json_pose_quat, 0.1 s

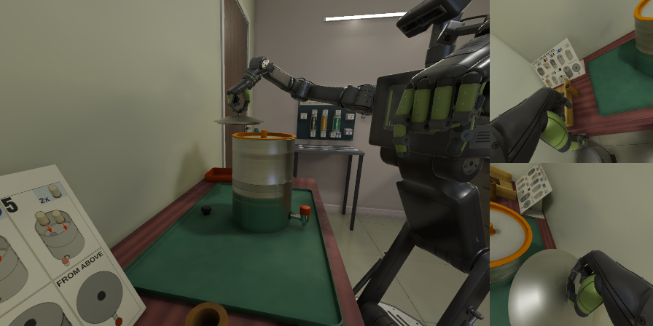R 538 -359 351, 1 0 -100, 97 25 1, 0, tips 17 37 107, 19 52 109, 7 45 63, -10 43 56, -22 42 51. L 444 295 316, 0 0 -100, -98 18 0, 40, tips 15 -9 124, 14 -85 126, 6 -43 74, -10 -40 66, -21 -39 60. Base. Camera 766 503 359, -28 -93 -23, -96 28 1
{"right": {"position": [0.538, -0.359, 0.351], "rotation": [0.005, 0.614, 0.789, 0.004], "gripper": 0.000, "thumb": [0.017, 0.037, 0.107], "index": [0.019, 0.052, 0.109], "middle": [0.007, 0.045, 0.063], "ring": [-0.010, 0.043, 0.056], "little": [-0.022, 0.042, 0.051]}, "left": {"position": [0.444, 0.295, 0.316], "rotation": [0.001, 0.641, -0.767, 0.000], "gripper": 0.040, "thumb": [0.015, -0.009, 0.124], "index": [0.014, -0.085, 0.126], "middle": [0.006, -0.043, 0.074], "ring": [-0.010, -0.040, 0.066], "little": [-0.021, -0.039, 0.060]}, "base": [0.000, 0.000, 0.000]}

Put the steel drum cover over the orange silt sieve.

{"right": {"position": [0.535, -0.328, 0.378], "rotation": [0.005, 0.589, 0.808, 0.004], "thumb": [0.019, 0.052, 0.098], "index": [0.022, 0.038, 0.099], "ring": [-0.010, 0.044, 0.056], "little": [-0.021, 0.042, 0.051]}, "left": {"rotation": [0.001, 0.641, -0.767, 0.001], "thumb": [0.016, -0.009, 0.124], "little": [-0.021, -0.039, 0.059]}}
